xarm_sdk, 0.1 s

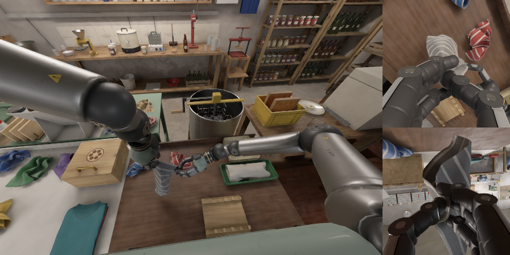R 424 19 153, -20 93 -32, -98 -21 0, 0, tips 0 -9 146, 23 -3 144, 0 9 149, -23 -2 145. L 389 112 345, 18 5 -98, 80 -59 12, 0, tips 0 4 144, 23 6 144, 0 -9 150, -23 4 144. Base. Camera 135 -10 775, 68 -7 -73, -11 -99 0
right.set_servo_cartesian([424.0, 19.0, 153.0, -180.0, 71.1, -77.9])
right.set_gripper_position(1)
right.move_thumb(0.0, -8.7, 146.1)
right.move_index(23.0, -2.9, 143.9)
right.move_middle(0.0, 9.2, 148.9)
right.move_ring(-23.0, -2.3, 145.5)
left.set_servo_cartesian([389.5, 111.9, 345.0, 173.3, -8.4, 54.8])
left.set_gripper_position(0)
left.move_thumb(0.0, 4.4, 143.7)
left.move_index(23.0, 5.5, 143.8)
left.move_middle(0.0, -9.1, 150.1)
left.move_ring(-23.0, 3.7, 144.4)
base.move(0.0, 0.0, 0.0)

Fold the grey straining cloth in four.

right.set_servo_cartesian([421.2, 7.6, 161.6, -179.5, 66.9, -79.0])
right.set_gripper_position(0)
right.move_thumb(0.0, 5.0, 139.7)
right.move_index(23.0, -3.3, 143.7)
right.move_middle(0.0, -3.6, 143.9)
right.move_ring(-23.0, -5.1, 144.1)
left.set_servo_cartesian([392.9, 113.7, 343.3, 172.8, -5.3, 58.3])
left.move_thumb(0.0, -3.0, 140.1)
left.move_index(23.0, 4.7, 144.1)
left.move_middle(0.0, 5.0, 144.2)
left.move_ring(-23.0, 4.0, 144.2)
base.move(0.2, -0.1, 0.0)
